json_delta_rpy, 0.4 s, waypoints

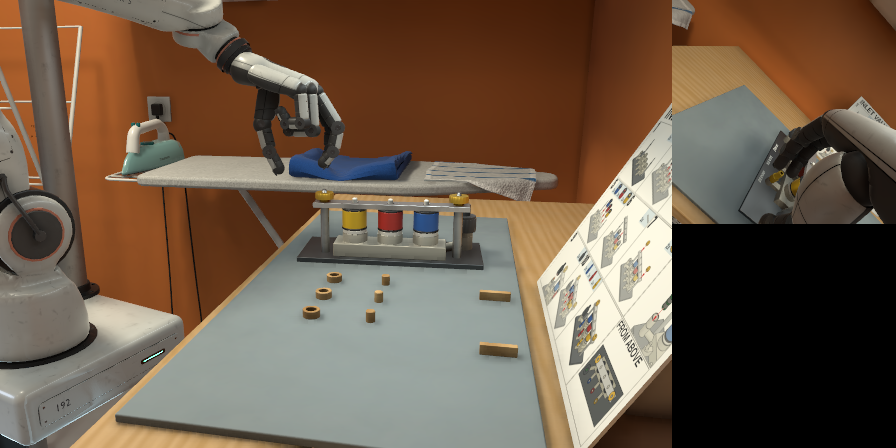R 286 383 152, 18 -4 -98, 89 42 15, 60, tips 21 26 177, 34 107 178, 9 107 178, -14 57 93, -30 56 85. Base. Camera 872 -500 320, -49 83 -26, 86 50 -1

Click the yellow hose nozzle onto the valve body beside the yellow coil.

{"arm": {"position": {"x": -51.3, "y": -0.6, "z": 18.4}, "rotation": {"roll": -0.4, "pitch": 1.1, "yaw": 0.2}, "thumb": {"thumb_x": 0.1, "thumb_y": -0.1, "thumb_z": 0.0}, "index": {"index_x": 0.0, "index_y": -0.1, "index_z": 0.1}, "middle": {"middle_x": 0.0, "middle_y": 0.1, "middle_z": 0.0}, "ring": {"ring_x": -0.1, "ring_y": 0.2, "ring_z": 0.3}, "little": {"little_x": 0.7, "little_y": -0.1, "little_z": -0.6}}, "base": {"forward": 0.1, "left": 0.0, "turn_left": 0.0}}
